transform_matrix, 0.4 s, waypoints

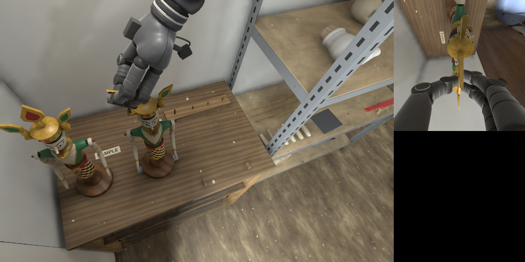R 859 -16 414, -2 60 -80, -99 11 11, 2, tips 0 -12 176, 15 12 178, -15 12 178. Base. Camera 531 5 801, 41 -29 -87, -44 -89 9
matrix: -0.160 -0.987 -0.022 0.859 -0.790 0.114 0.603 -0.016 -0.592 0.114 -0.798 0.414; gripper: 0.002; thumb: 0.000 -0.012 0.176; index: 0.015 0.012 0.178; middle: -0.015 0.012 0.178
base: 0.000 0.000 0.000

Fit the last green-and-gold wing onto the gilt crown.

matrix: -0.166 -0.982 -0.086 0.857 -0.793 0.081 0.604 -0.015 -0.587 0.169 -0.792 0.403; gripper: 0.000; thumb: 0.000 -0.005 0.173; index: 0.015 0.005 0.175; middle: -0.015 0.006 0.176
